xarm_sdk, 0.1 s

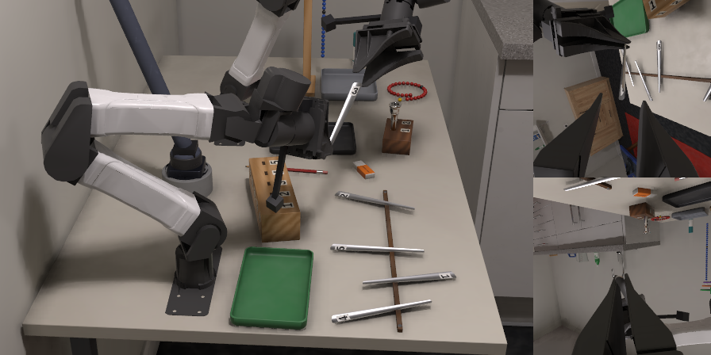R 275 -135 165, 54 78 -33, -84 53 -10, 8. L 335 -14 262, -19 -81 -56, 40 46 -79, 42. Camera 269 -1410 815, -7 87 -48, 100 7 -1
right.set_servo_cartesian([275.2, -134.7, 164.5, -162.3, 69.9, -105.8])
right.set_gripper_position(86)
left.set_servo_cartesian([335.5, -14.1, 261.5, -125.3, 13.6, 157.5])
left.set_gripper_position(478)

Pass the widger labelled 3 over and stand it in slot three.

right.set_servo_cartesian([275.2, -134.7, 164.6, -162.4, 69.9, -105.9])
right.set_gripper_position(0)
left.set_servo_cartesian([328.9, -25.7, 247.4, -125.0, 11.6, 157.8])
left.set_gripper_position(340)
